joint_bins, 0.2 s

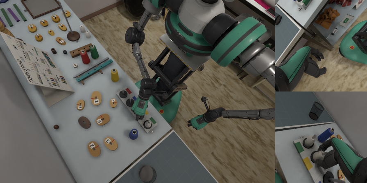R joints 31 9 -65 94 8 -68 39, 397 125 825, -2 1 -100, 86 50 -1, 27, tips 14 23 125, 24 65 126, 7 67 125, -10 42 56, -22 41 51. L joints -35 93 -41 119 164 23 -87, 118 364 716, -33 8 -94, -91 24 33, 30, tips 15 -24 124, 24 -69 125, 7 -69 126, -10 -40 66, -22 -39 59. Torso joints 329. Base. Camera 617 266 1698, -31 -28 -91, -78 62 7

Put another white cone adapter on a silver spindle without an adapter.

129 128 129 132 129 124 127 79 128 127 128 128 130 128 128 130 128 128 127 128 128 128 128 128 128 128 128 128 128 128 82 128 128 128 128 128 128 128 128 128 128 128 128 128 128 128 128 128 128 128
